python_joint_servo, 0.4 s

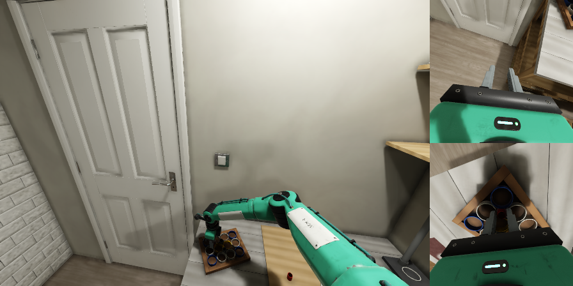R joints 71 30 -108 62 87 -59 -15, 677 -267 805, 0 -1 -100, 77 -64 0, 24. L joints 38 58 -92 125 -6 -52 76, 434 190 863, 63 -27 -73, -40 -91 -1, 30. Torso joints 773. Base. Camera 141 -38 1604, 85 -38 -35, -41 -91 0
right.servo_j([1.238, 0.517, -1.882, 1.074, 1.518, -1.022, -0.257])
right.gripper.move(0.024)
left.servo_j([0.662, 1.011, -1.611, 2.183, -0.113, -0.904, 1.319])
left.gripper.move(0.030)
torso.move(0.773)
base.move(0.000, 0.000, 0.000)

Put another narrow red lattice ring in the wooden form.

right.servo_j([1.319, 0.620, -1.896, 1.245, 1.511, -1.059, -0.184])
right.gripper.move(0.031)
left.servo_j([0.660, 1.009, -1.611, 2.180, -0.117, -0.904, 1.321])
torso.move(0.774)
